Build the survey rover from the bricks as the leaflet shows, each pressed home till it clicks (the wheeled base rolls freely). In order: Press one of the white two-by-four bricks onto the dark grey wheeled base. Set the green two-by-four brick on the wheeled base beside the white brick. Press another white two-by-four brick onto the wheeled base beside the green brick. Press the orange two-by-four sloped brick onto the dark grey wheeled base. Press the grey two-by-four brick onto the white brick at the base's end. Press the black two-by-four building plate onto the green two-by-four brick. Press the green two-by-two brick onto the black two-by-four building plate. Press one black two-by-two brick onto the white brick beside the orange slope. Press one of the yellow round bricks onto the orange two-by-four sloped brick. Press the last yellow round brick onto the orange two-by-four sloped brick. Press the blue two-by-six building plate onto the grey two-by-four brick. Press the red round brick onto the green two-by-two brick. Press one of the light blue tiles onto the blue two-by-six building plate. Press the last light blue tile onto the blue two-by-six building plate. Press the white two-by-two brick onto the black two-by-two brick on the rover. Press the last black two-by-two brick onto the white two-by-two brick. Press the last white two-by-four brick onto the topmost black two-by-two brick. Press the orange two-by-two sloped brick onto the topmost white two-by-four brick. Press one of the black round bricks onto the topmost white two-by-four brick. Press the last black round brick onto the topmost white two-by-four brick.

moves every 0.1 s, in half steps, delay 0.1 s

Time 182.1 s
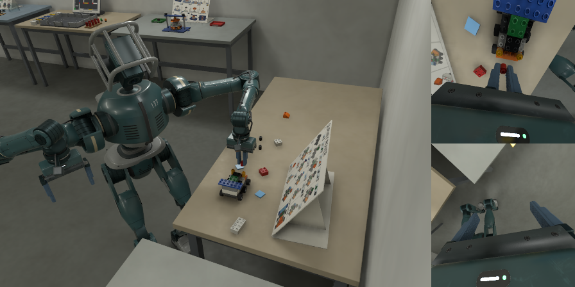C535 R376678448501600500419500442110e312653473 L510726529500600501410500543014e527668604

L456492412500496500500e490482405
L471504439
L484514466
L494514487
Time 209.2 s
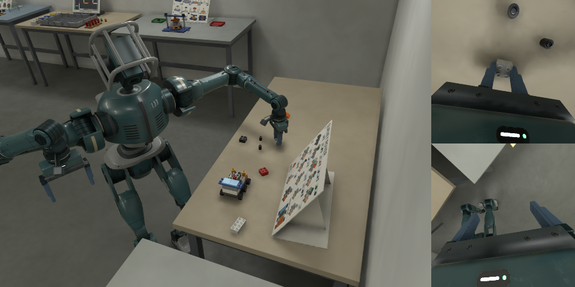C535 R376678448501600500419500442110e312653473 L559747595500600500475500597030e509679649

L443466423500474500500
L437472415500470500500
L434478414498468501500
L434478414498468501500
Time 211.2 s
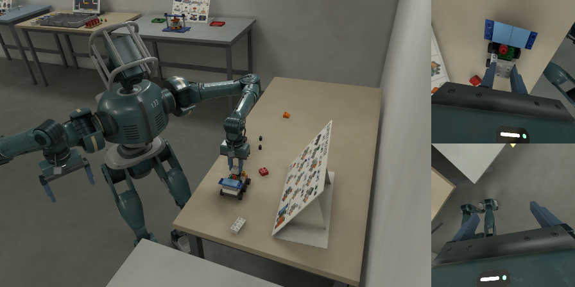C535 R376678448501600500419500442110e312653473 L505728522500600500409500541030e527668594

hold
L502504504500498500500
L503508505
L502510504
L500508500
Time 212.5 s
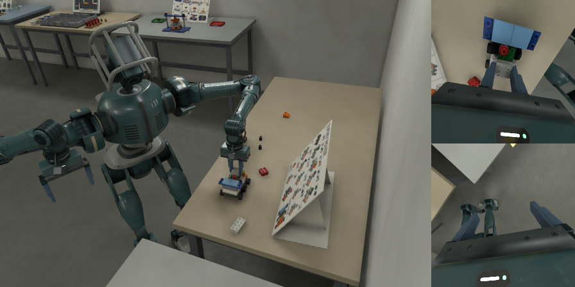C535 R376678448501600500419500442110e312653473 L505731523500600500408500540030e527669594

hold
L501508502
L501514502
L501520502500500500500
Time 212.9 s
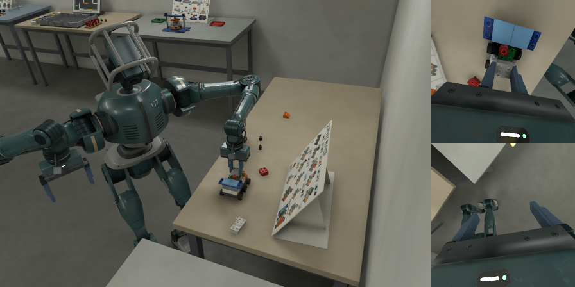C535 R376678448501600500419500442110e312653473 L505731523500600500408500540030e527670594

L501526502
hold
hold
L502514504
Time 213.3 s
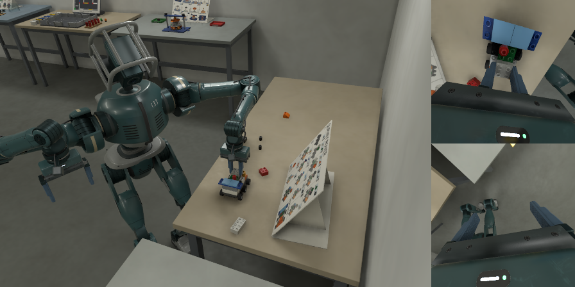C535 R376678448501600500419501442110e312653473 L505732523500600500408500540030e527670594

L502508504
L501504502
L501502502
hold
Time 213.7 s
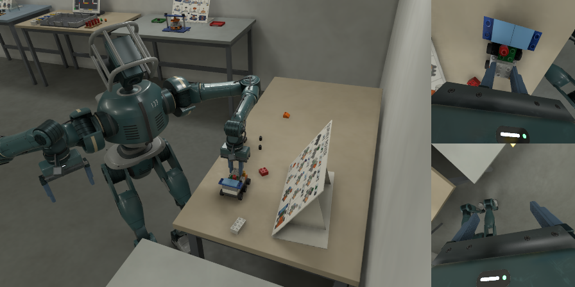C535 R376678448501600500419500442110e312653473 L505732523500600500408500540030e527670594

hold
hold
hold
L500502500500500500512
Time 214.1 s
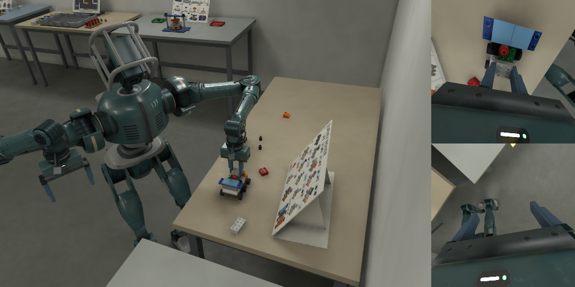C535 R376678448501600500419500442110e312653473 L505732523500600500408500540030e527670594

hold
hold
hold
L500498500
L500488500
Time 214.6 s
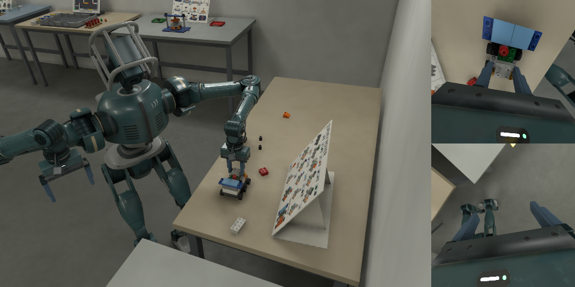C535 R376678448501600500419500442110e312653473 L505732523500600500408500540042e527670594

L500474500
L500448500
L500426504
L505436533
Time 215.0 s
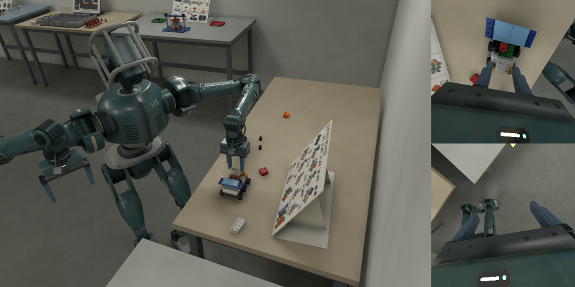C535 R376678448501600500419500442110e312653473 L505724523500600500408500540042e527668595

L510468568500502500504e498494570
L515500592e495510596
L514518600e489524607
L513526602501502502500e479530605
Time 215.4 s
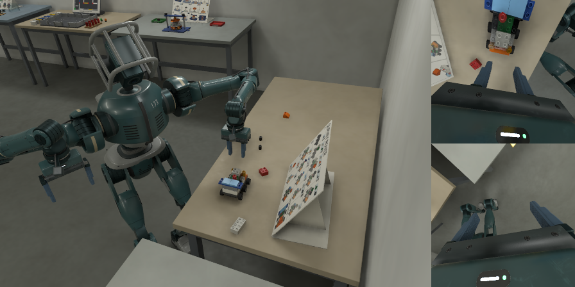C535 R376678448501600500419500442110e312653473 L507719538500600499409501541046e526667608

L513530602e470532609
L515530601
L514528600502502499500
L514528600
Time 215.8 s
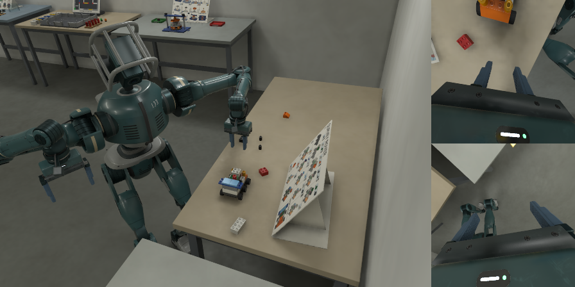C535 R376678448501600500419501442110e312653473 L510725560500600500409500542046e520674631

L515528601500502500500
L515528601500502500500
L515528601e410532585
L515528601502502499500e404532577
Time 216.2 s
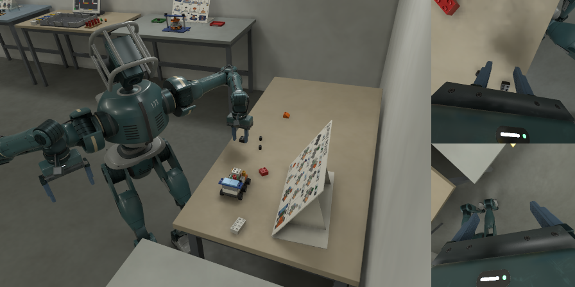C535 R376678448501600500419501442110e312653473 L513730578500600499410500543046e505681653

L516528599
L514532595502502499500
L513534587
L509532560e441510526
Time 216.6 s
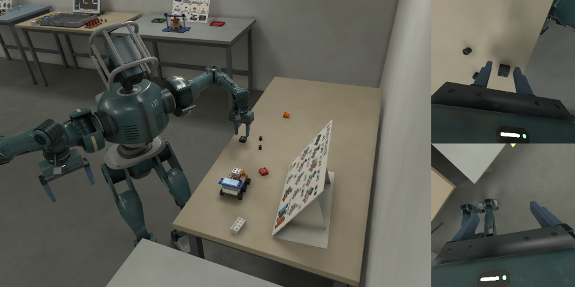C535 R376678448501600500419501442110e312653473 L516737601500600500410500544046e484686667

L507530532
L503520510
hold
L500500500
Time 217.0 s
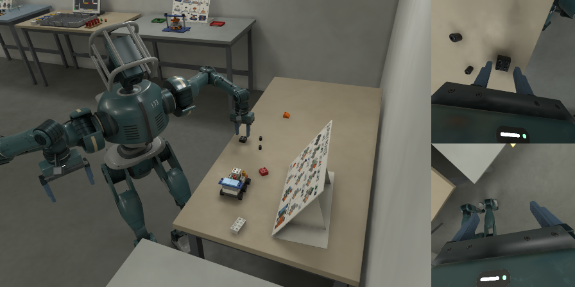C535 R376678448501600500419500442110e312653473 L517742608500600500410500545046e476687671

hold
hold
L500506500
L502514499
L502524499500498500500
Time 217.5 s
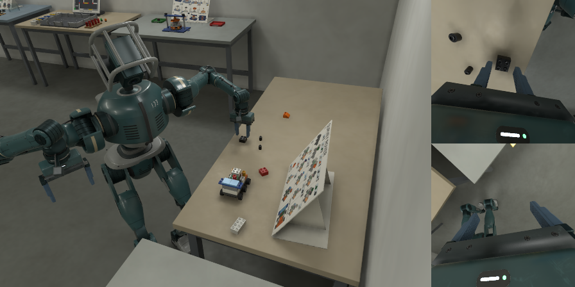C535 R376678448501600500419500442110e312653473 L517743608500600500410500544046e476686671

L500532500
L500528500
L500520500
L500510500
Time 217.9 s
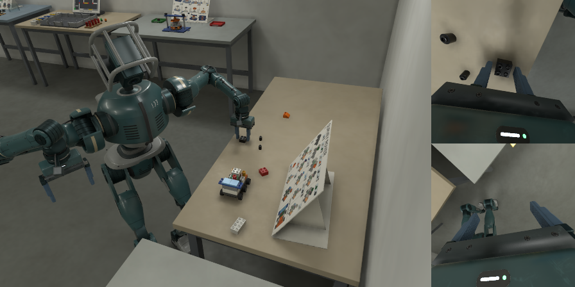C535 R376678448501600500419500442110e312653473 L517749608500600500410500544046e477686671

hold
hold
L500500500500500500460
L500500500500500500460
L500500500500500500460
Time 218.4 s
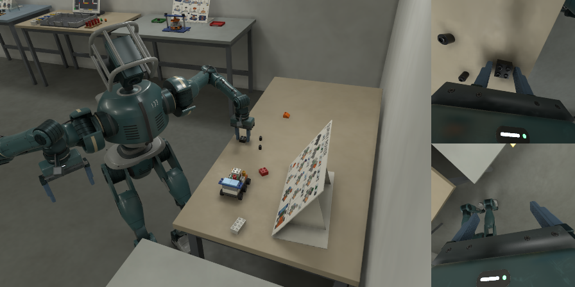C535 R376678448501600500419500442110e312653473 L517750608500600500410500544041e477686670

hold
hold
hold
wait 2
L499488498
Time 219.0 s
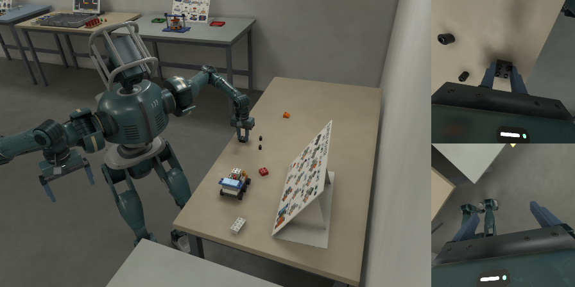C535 R376678448501600500419500442110e312653473 L517750608500600500410500544030e477686671

L499474489e505506497
L494462463e531504485
L490460434e560498473
L487462413e584494458
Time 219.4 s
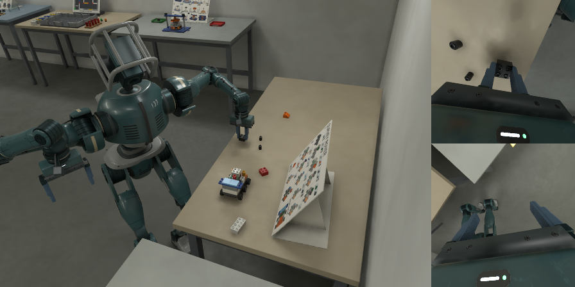C535 R376678448501600500419500442110e312653473 L516744603500600500410500544030e479686670

L485468403501498502500
L485472399
L485472399498498501500
L484472397
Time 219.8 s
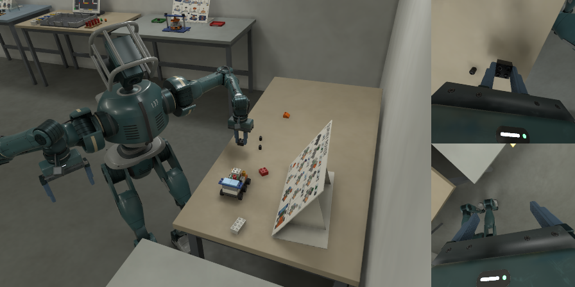C535 R376678448501600500419500442110e312653473 L514737582500600501410500543030e499683658

L485472399
L485472399498498501500
L485472399
L485472399
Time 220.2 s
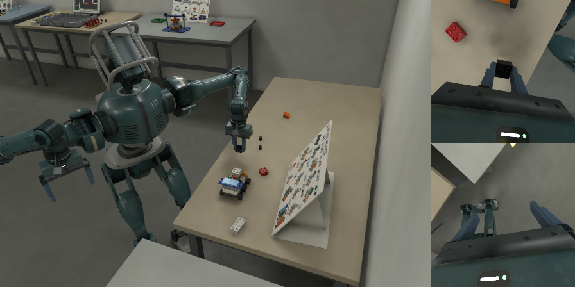C535 R376678448501600500419500442110e312653473 L510731561500600500409500542030e517676638

L485472399e538462389
L485472399500498500500e528460391
L486472400
L487478404
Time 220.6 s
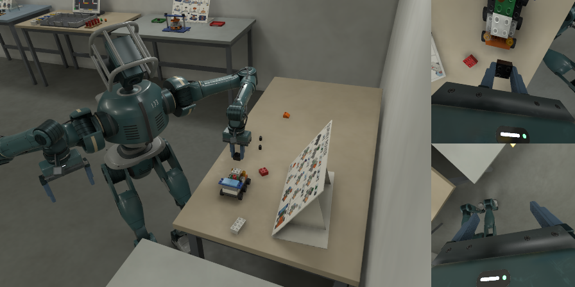C535 R376678448501600500419500442110e312653473 L507725539500600501409500541030e525668614

L487486413497498499500
L491502440
L497514470
L500514491
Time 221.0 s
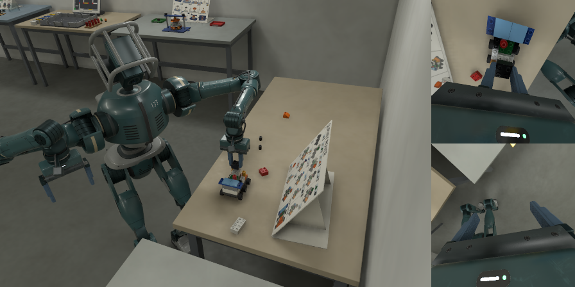C535 R376678448501600500419500442110e312653473 L505724523500600500408500540030e527665596

hold
hold
hold
L500502500
L498504501
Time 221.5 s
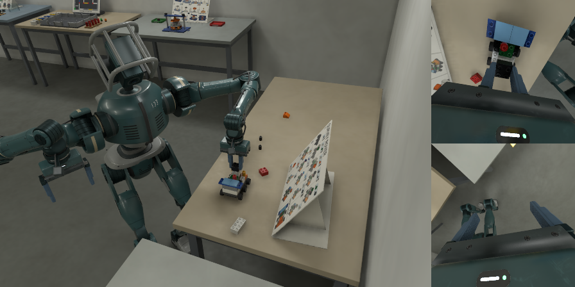C535 R376678448501600500419500442110e312653473 L505725523500600499408500540030e527665595

L498504501
L500504500
L500506500
hold
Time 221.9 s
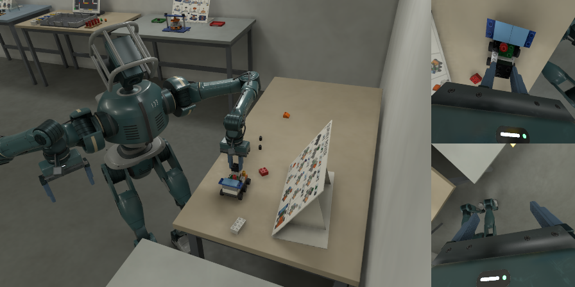C535 R376678448501600500419500442110e312653473 L505726523500600499408500540030e527666595

L500504500500502500500
L500504500
L500504500
hold
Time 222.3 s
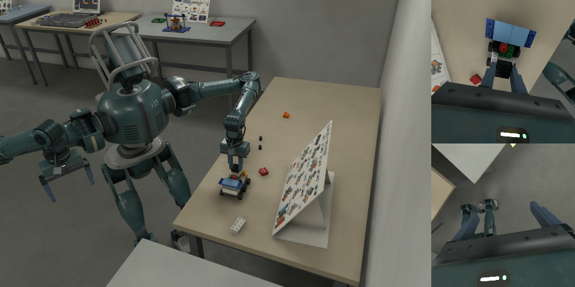C535 R376678448501600500419500442110e312653473 L505726523500600499409500541030e527666595

hold
L501508502
L501514502
L501522502503500501500
L501526502
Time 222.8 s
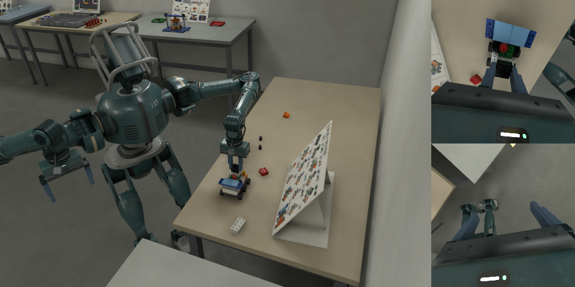C535 R376678448501600500419500442110e312653473 L505727523500600499409501541030e527666595

L501522502
hold
L502516504
L502510504
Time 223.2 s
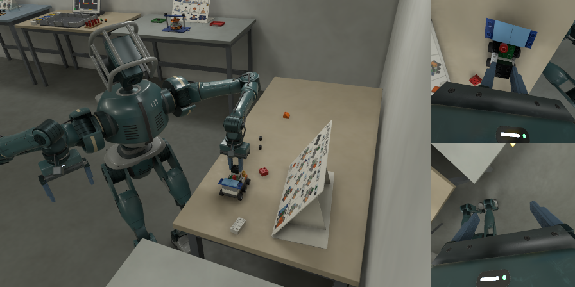C535 R376678448501600500419501442110e312653473 L505727523500600500409500541030e527666594

L501506502
L501502502500500500500
hold
hold
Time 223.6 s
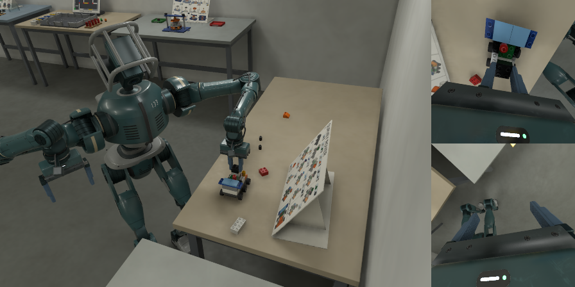C535 R376678448501600500419500442110e312653473 L505727523500600500409500541030e527667595

hold
L500502500500500500512
hold
hold
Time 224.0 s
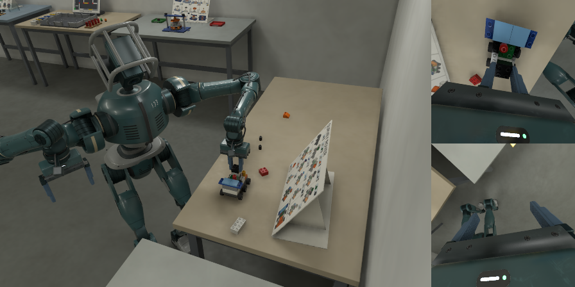C535 R376678448501600500419500442110e312653473 L505727523500600500409500540036e527667595

hold
L500498500
L500488500e498486501
L500470500
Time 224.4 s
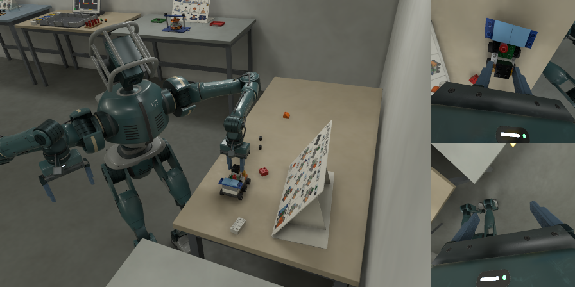C535 R376678448501600500419500442110e312653473 L505727523500600500409500540042e527667595

L499444498
L500428491
L500448462500504500500
L500482429500506500504
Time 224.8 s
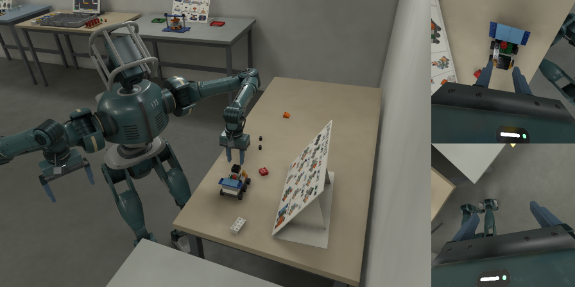C535 R376678448501600500419500442110e312653473 L505715522500600499409500541042e526662595

L499516410502508499500
L498536403502508499500e480504407
L498544403500508500500
L498544403497508499500
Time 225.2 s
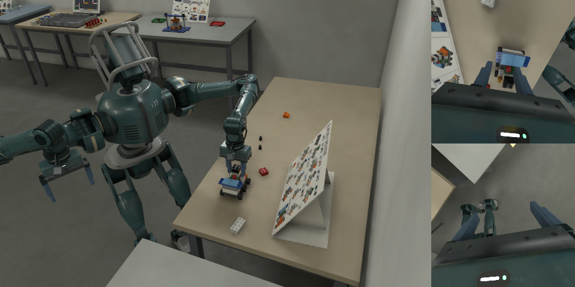C535 R376678448501600500419500442110e312653473 L504719503500600501411499546046e523661578

L499546405497508499500
L500546402499508498500
L500544402499508498500
L499544405497508499500e443528412
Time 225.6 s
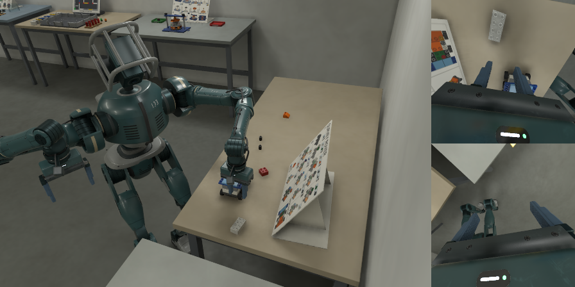C535 R376678448501600500419500442110e312653473 L504728483500600501414499551046e516666559

L500550420497506499500
L500556440499504498500
L502552466499502498500
L502538486
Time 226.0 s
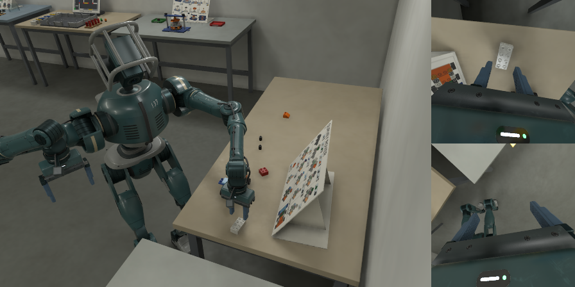C535 R376678448501600500419500442110e312653473 L504739468499600501416499554046e504673543

L503520496
hold
hold
hold
L496508502
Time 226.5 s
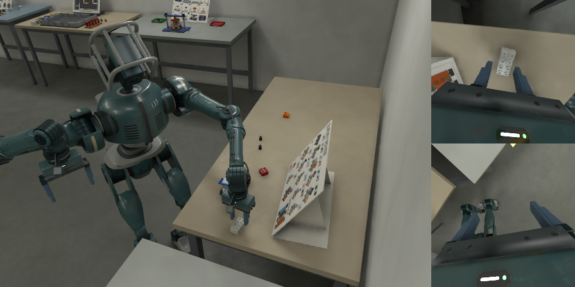C535 R376678448501600500419500442110e312653473 L504742467500600500416500554046e502677541

L494516501
L494528501
L496534500
L497530499
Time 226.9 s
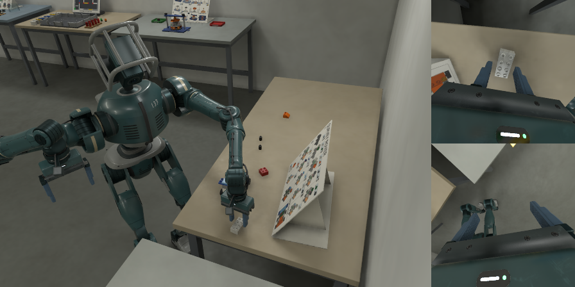C535 R376678448501600500419500442110e312653473 L503745467500600500416500554046e502678541

L497518499
L500508500500502500500
hold
L500500500
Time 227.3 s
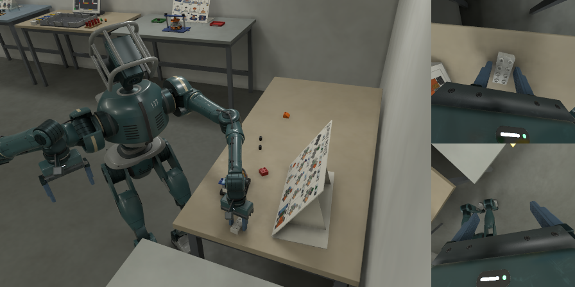C535 R376678448501600500419500442110e312653473 L502750467500600500416500554046e502681541

L500500500500500500460
L500500500500500500460
L500500500500500500460
hold
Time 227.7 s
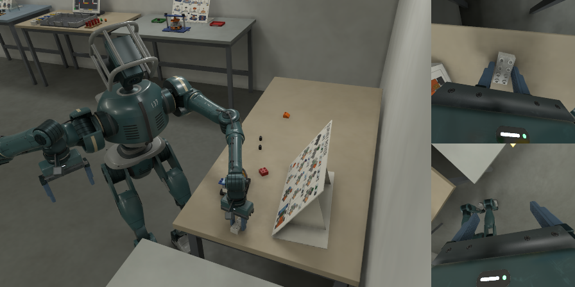C535 R376678448501600500419500442110e312653473 L503750467500600500416500555037e502681541

hold
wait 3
L500488500
L501470502
Re502500499 L501442506500504500500e511462510
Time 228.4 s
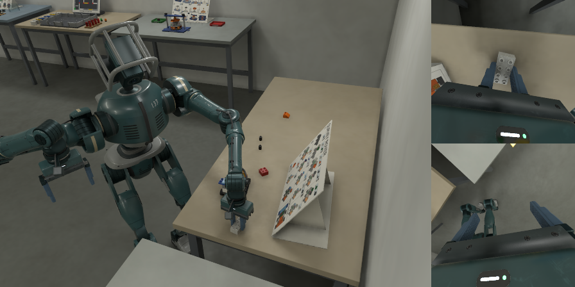C535 R376678448501600500419500442110e312653473 L502749467500600500416500555030e502680541

L501424515500510500500
L501430530501520502500
L501452544501530502500
L502472550501536502500
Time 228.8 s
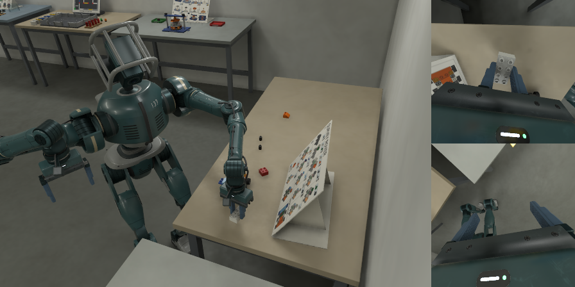C535 R376678448501600500419500442110e312653473 L503736470500600500421500561030e506672545

L500478551500538500500
L501482553502536499500
L503482552502536499500
L503480552501538502500e526482545
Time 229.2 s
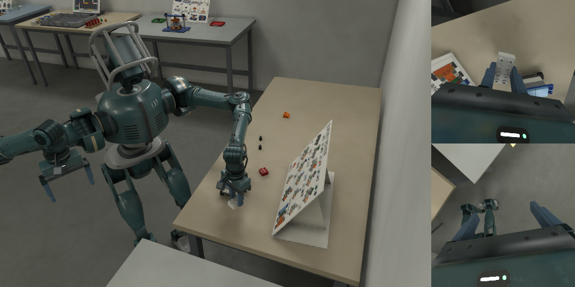C535 R376678448501600500419500442110e312653473 L503730481500600500440500580030e514669555

L502480550501538502500
L502482550500536500500
L503482552502536499500
L503482552502536499500
